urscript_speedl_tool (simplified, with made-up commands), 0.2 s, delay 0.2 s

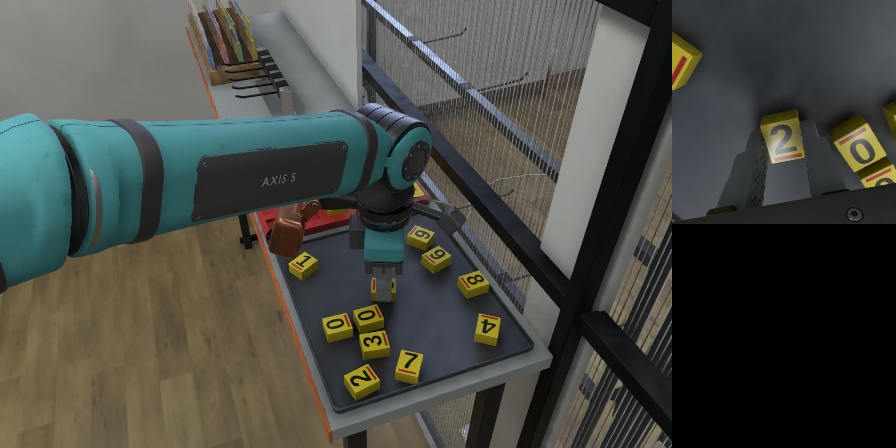R 41 581 547, 0 100 -1, -8 -1 -100, 27. Camera 606, -3 65 76, 100 4 0

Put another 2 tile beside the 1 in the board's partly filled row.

speedl(in_tool([-0.024, -0.032, -0.091, -0.01, -0.01, -0.09]), a=5)
rq_move(255)
